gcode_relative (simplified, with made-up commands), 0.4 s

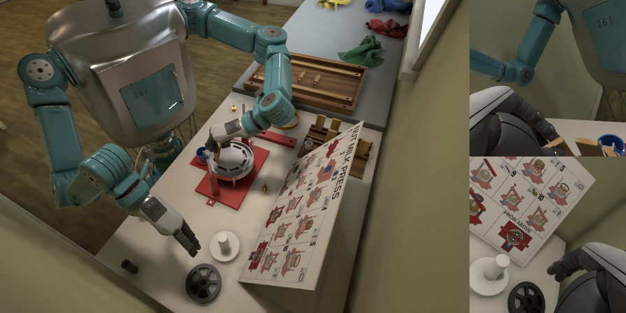R 587 -218 934, 0 0 -100, 99 17 0, 96, tips 15 -12 123, 21 105 125, 4 106 125. L 448 27 935, -38 -5 -92, 40 89 -21, 3, tips 15 -38 125, 21 -55 126, 4 -57 125. Base. Camera 862 -243 1482, -49 39 -78, 68 73 -6

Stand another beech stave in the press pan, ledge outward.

T1 G91 G1 X0.0 Y0.0 Z0.0 A0.0 B0.0 C0.0 S95.9
T2 G91 G1 X-1.6 Y-3.2 Z-0.5 A-0.2 B0.1 C-1.6 S0.0
